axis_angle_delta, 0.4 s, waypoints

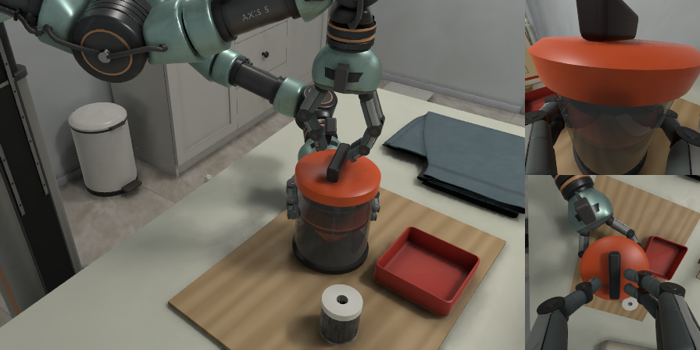R 642 -84 1010, -1 0 -100, 100 -2 -1, 31, tips 0 -24 145, 12 24 147, -12 23 147. L 642 -77 886, 34 -91 -26, -94 -35 0, 110, tips 0 64 146, 12 -63 147, -12 -63 147. Base. Camera 720 -687 1372, -25 78 -57, 95 30 0

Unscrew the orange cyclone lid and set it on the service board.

right position: 0.0 0.0 -2.4; rotation: 0.00 -0.24 0.97 0.2; gripper: 3.1; thumb: 0.0 0.0 0.0; index: 0.0 0.0 0.0; middle: 0.0 0.1 0.0
left position: 0.0 -0.1 0.0; rotation: 0.54 0.19 0.82 0.9; gripper: 9.6; thumb: 0.0 -3.6 0.1; index: 0.0 2.8 0.1; middle: 0.0 2.8 0.1
base: 0.0 0.0 0.0
